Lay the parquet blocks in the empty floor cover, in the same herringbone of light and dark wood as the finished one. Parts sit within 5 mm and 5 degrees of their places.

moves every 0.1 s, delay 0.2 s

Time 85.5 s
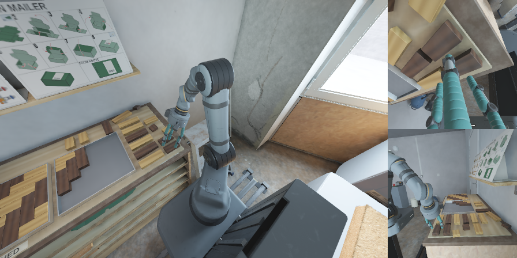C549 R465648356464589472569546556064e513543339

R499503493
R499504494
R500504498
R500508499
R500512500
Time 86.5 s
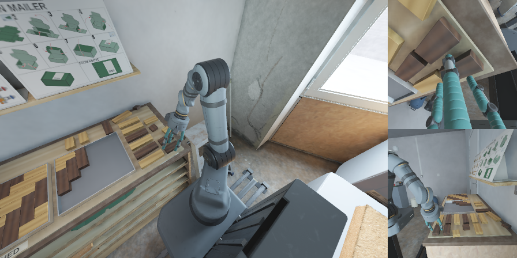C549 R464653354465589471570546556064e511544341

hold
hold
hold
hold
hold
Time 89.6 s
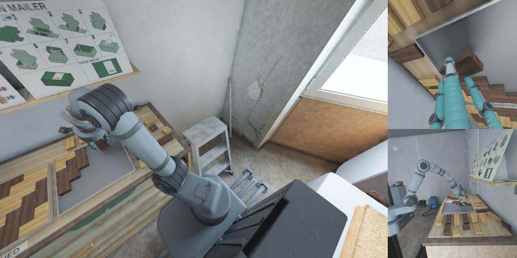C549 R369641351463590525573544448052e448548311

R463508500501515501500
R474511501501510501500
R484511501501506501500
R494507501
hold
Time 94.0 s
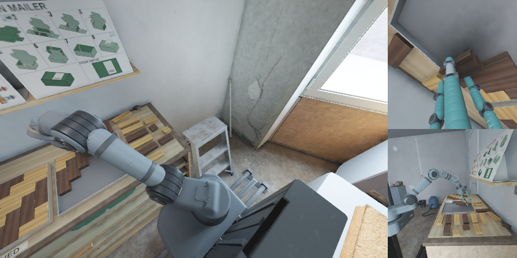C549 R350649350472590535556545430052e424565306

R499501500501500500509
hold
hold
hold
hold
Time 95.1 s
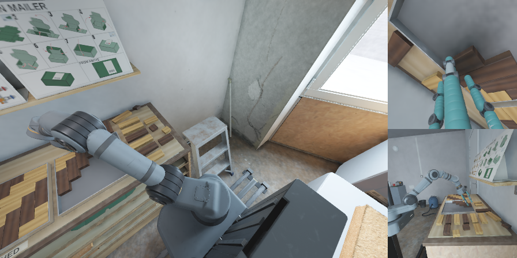C549 R349649351472589535556545431051e424565307

R516496538504495503500
R519498543504495504500
R520499545504495504500
R520499547504495504500
R520500547504495504500
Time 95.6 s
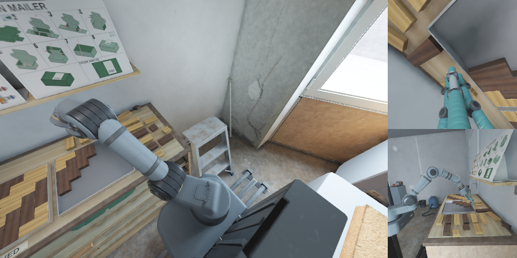C549 R356646368465586538558552438006e431560315

R521500547504494504500
R521499547504494504500
R520499547504495505500
R520500546504495505500
R520500546503494505500
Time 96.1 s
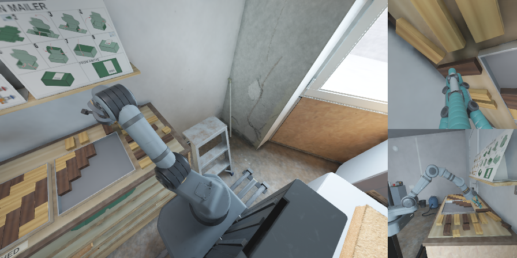C549 R366645391456580540560559447004e442559332

R521500547503494505500
R521499547503494505500
R519499546503494505500
R518500545503494505500
R519501545503494506500
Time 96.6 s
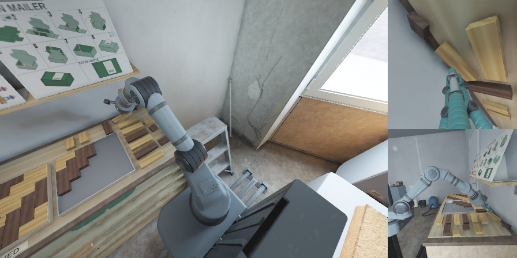C549 R377646416446574540559568457004e458565354

R517502540503494506500
R514504534502495505500
R508507523502497503500
R505509514501498502500
R502506506
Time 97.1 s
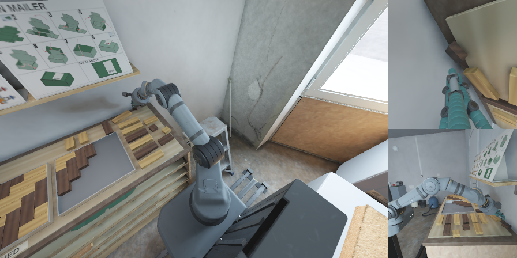C549 R387646441435566538557575467004e472580370

hold
hold
hold
hold
hold
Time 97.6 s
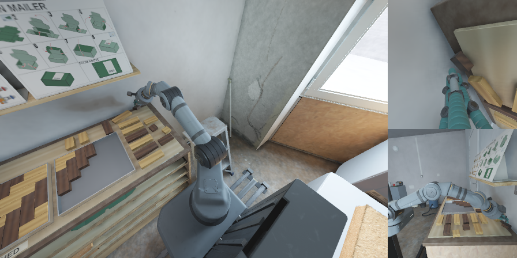C549 R389649445433564537556577468004e474585373

R494504502
R487509504
R486512507
R490509509
R496507507
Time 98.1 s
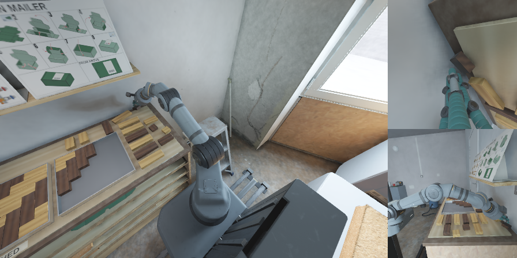C549 R386650446433564537556577468004e471587374

R499507502499500500500
R503504496499500498500
R507501491498500496500
R513499483497500494500
R517499477495500493500
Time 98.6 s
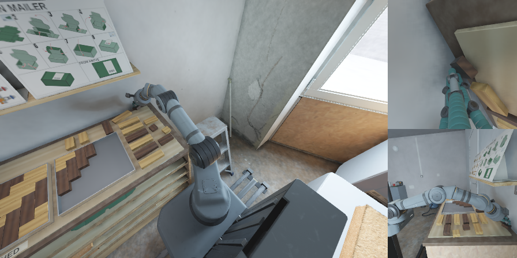C549 R384654447434566537557575468004e468591375

R517501476495500492500
R513501482496500494500
R506496490498500496500
R503490497499499498540
R500483501500496499540
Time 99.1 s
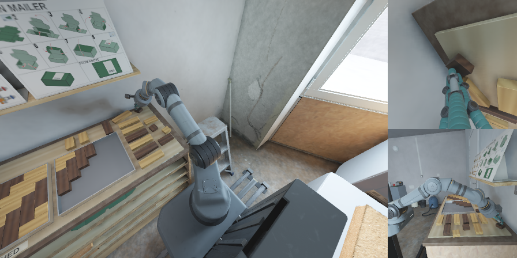C549 R392653438442574532565567463004e470579371

R500482503500493500540
R498487504500490500540
R498496505500488499540
R498503504500489500535
R498506503500492500500
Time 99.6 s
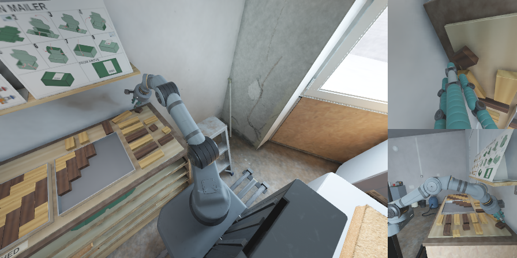C549 R391645438439575525569566471033e470579372

hold
R500501500
R500500500500500501500
hold
R500501500500500500500
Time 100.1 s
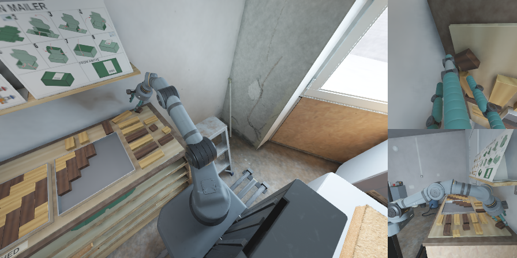C549 R391647439438576519572565478063e469586376

hold
hold
R501503498
R502508496499499500500
R502512497
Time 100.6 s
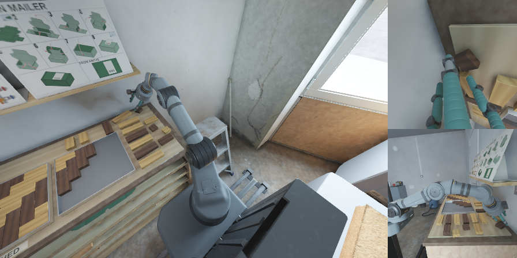C549 R391647439437575520572566478063e470586376

R502515499
R500511499
R500505500
hold
hold
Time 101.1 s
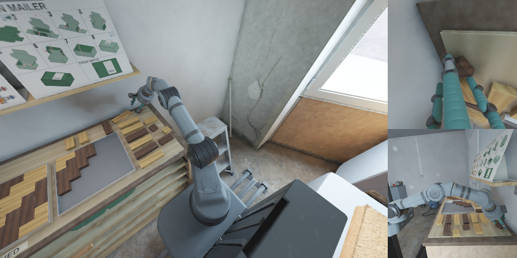C549 R391653438437576518572566478063e471587376

R500499500500500500487
hold
hold
hold
R500500500500500500489
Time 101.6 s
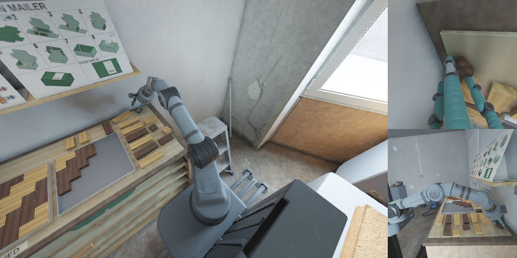C549 R392653438437575518572566478053e471587377

R500495500
R500489500
R499480499500501500500
R497476495e500489494
R491476483500504499500e499479484
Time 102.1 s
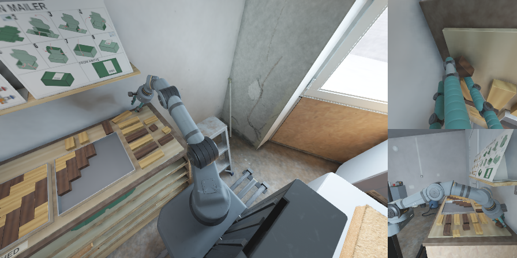C549 R392651438437575518572566478052e471586376

R486481470500507500500e498468474
R481488459500509500500
R478495455500509500500
R477499453500510500500
R477501453500510500500
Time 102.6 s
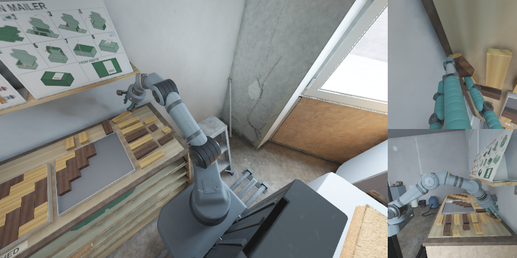C549 R385640424439575526569566470052e470573366

R477501453500510499500
R477501453499511499500
R477501454499511499500
R478500454500510499500
R479500455500510499500e464488449
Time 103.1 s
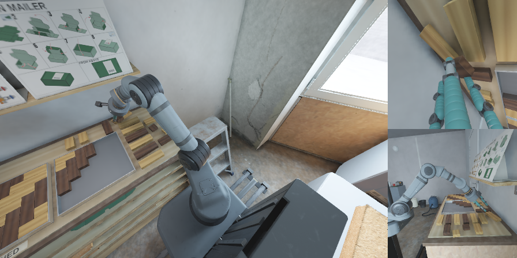C549 R373640399445575536562566458052e459559345

R480500456500511500500e466493448
R480500457500511500500
R480501456501512499500
R481503459501511499500
R483506465501510499500
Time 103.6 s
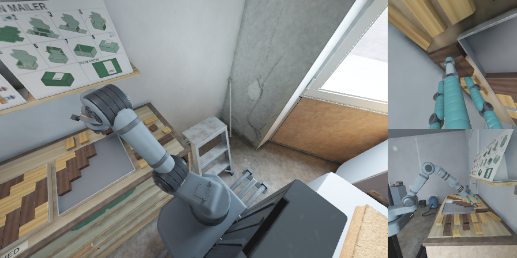C549 R362641375452576544554565447052e443553320

R488510476500507500500
R493512486500504500500
R497508493500502500500
R499503498
hold
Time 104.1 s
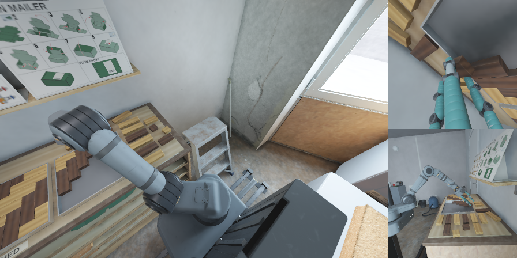C549 R356645361458576551548565441052e432557303

hold
hold
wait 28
R501502500500499500500
R502505500
R502506500500499500500
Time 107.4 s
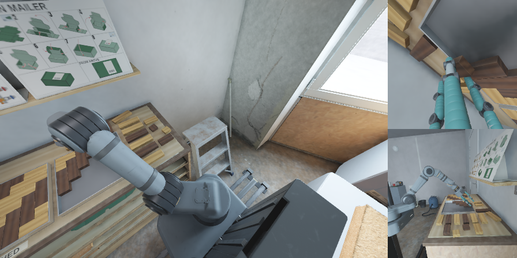C549 R355645360459576551547565441052e431558302

R500506500
R499505501e497506497
R497504501
R497502499
R498502500500500500510
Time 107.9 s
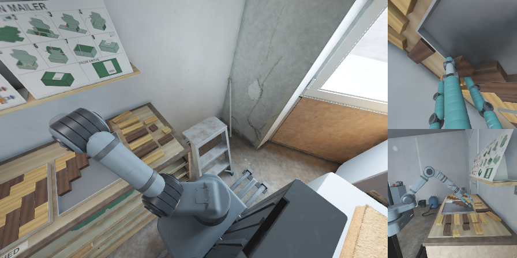C549 R356648360458576550548565442052e431559302

R499502501500500500509
hold
hold
R500500499
hold
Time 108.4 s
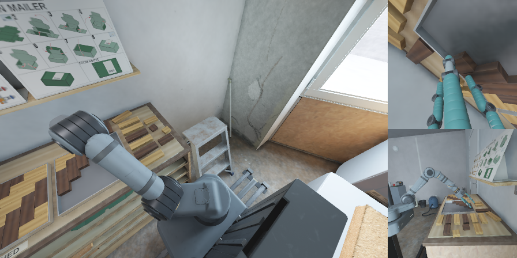C549 R355649361458576550548565442061e430560301

hold
hold
R500497500500500500503
R500493500
R500490500
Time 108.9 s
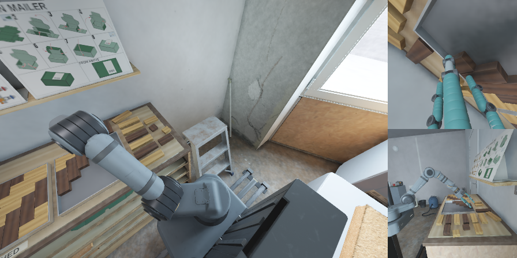C549 R355649360458576550548565441061e430560301

R500490500
R500494500
hold
hold
hold
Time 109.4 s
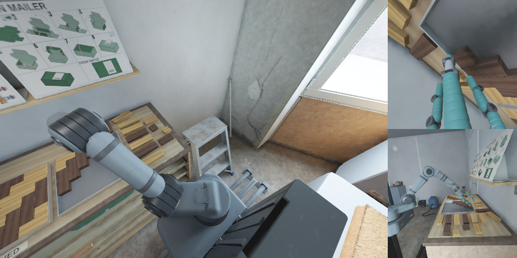C549 R355645360458576550548565442064e431558301

B500504500
B500514500
B500527500
B501541500
B501551501
B500559501
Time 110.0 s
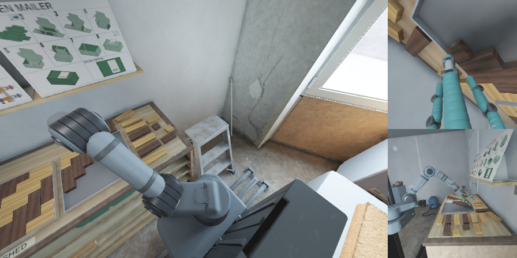C549 R355645360458576550548565441064e431558301

B500562501
B501561500
B501556500
B500548500
B500537500
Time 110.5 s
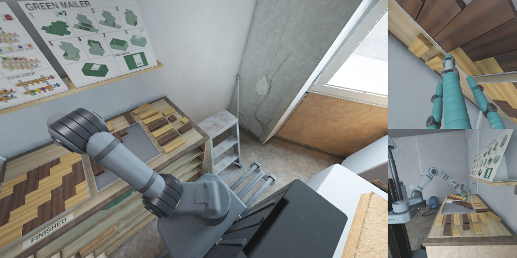C549 R355645360458576550548565442064e434558303

B501523500
B500509500
hold
hold
hold
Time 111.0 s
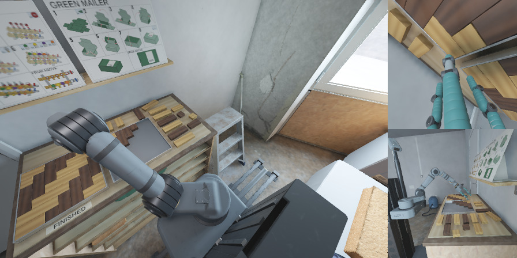C549 R355645360459576550548565441064e432558301

hold
hold
hold
hold
hold
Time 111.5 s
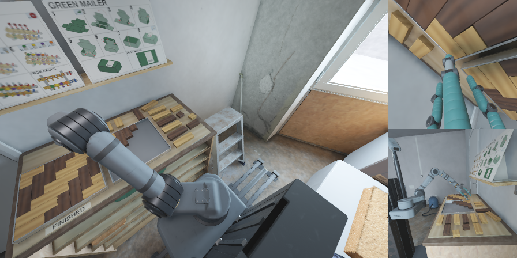C549 R355645360458576550548565441064e431558301

R501497504
R503495509499500499500
R505495517498500498500
R507496524497500498500
R508497532496500497500
R510499539495501497500
